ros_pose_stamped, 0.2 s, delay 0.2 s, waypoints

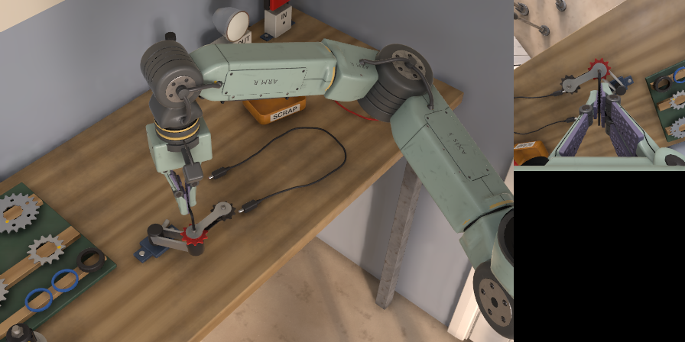R 746 14 123, 0 0 -100, 73 68 0, 3. Camera 361 633 940, 27 -63 -72, -92 -39 0
pose: {position: {x: 0.7457, y: 0.0141, z: 0.1228}, orientation: {x: -0.401, y: -0.916, z: -0.001, w: 0.001}}
gripper: {position: 0.0026}

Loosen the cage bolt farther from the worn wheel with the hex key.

pose: {position: {x: 0.7525, y: 0.0223, z: 0.1228}, orientation: {x: -0.268, y: -0.963, z: -0.003, w: -0.002}}
gripper: {position: 0.0000}
